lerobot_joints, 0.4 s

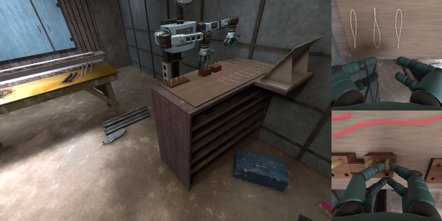R joints 92 29 -90 104 -88 91 -15, 431 -57 979, 0 0 -100, 1 -100 0, 4, tips 19 -10 130, 19 11 130, -19 5 130, -19 -4 130. L joints 86 93 -73 129 -82 99 -54, 343 359 1024, 0 0 -100, 0 -100 0, 34, tips 19 25 109, 19 -25 110, -19 -25 110, -19 25 110. Torso joints 696. Base. Camera 1301 -957 1403, -71 41 -57, 55 83 -8
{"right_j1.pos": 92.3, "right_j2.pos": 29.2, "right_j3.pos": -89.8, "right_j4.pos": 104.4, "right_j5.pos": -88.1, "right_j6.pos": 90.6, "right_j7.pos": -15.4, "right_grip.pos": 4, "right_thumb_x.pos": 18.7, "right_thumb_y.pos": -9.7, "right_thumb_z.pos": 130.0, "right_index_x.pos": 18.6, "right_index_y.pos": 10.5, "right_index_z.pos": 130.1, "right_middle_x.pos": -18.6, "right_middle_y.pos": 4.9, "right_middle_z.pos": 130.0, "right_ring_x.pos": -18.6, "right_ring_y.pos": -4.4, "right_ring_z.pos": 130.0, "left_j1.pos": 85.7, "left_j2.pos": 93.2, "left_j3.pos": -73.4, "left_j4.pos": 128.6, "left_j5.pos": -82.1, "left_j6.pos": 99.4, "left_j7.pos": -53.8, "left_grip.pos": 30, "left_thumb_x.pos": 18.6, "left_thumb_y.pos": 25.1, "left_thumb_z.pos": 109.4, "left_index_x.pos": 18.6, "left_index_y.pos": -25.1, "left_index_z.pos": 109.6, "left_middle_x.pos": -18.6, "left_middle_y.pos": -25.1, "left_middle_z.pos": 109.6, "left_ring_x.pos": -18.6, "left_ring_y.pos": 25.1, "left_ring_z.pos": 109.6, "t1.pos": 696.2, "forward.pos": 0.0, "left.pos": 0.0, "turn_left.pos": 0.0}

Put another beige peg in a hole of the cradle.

{"right_j1.pos": 90.8, "right_j2.pos": 29.1, "right_j3.pos": -91.0, "right_j4.pos": 104.1, "right_j5.pos": -89.5, "right_j6.pos": 89.3, "right_j7.pos": -15.6, "right_grip.pos": 0, "right_thumb_x.pos": 18.7, "right_thumb_y.pos": 16.6, "right_thumb_z.pos": 114.5, "right_index_x.pos": 18.6, "right_index_y.pos": -27.7, "right_index_z.pos": 100.6, "right_middle_x.pos": -18.6, "right_middle_y.pos": -31.2, "right_middle_z.pos": 100.2, "right_ring_x.pos": -18.6, "right_ring_y.pos": 32.0, "right_ring_z.pos": 99.3, "left_j1.pos": 85.7, "left_j2.pos": 93.0, "left_j3.pos": -73.4, "left_j4.pos": 128.4, "left_j5.pos": -82.1, "left_j6.pos": 99.4, "left_j7.pos": -53.8, "left_grip.pos": 31, "left_thumb_x.pos": 18.6, "left_thumb_y.pos": 25.0, "left_thumb_z.pos": 109.5, "left_index_x.pos": 18.6, "left_index_y.pos": -25.4, "left_index_z.pos": 109.7, "left_middle_x.pos": -18.6, "left_middle_y.pos": -25.4, "left_middle_z.pos": 109.7, "left_ring_x.pos": -18.6, "left_ring_y.pos": 25.4, "left_ring_z.pos": 109.7, "t1.pos": 695.9, "forward.pos": -0.2, "left.pos": 0.0, "turn_left.pos": 0.0}
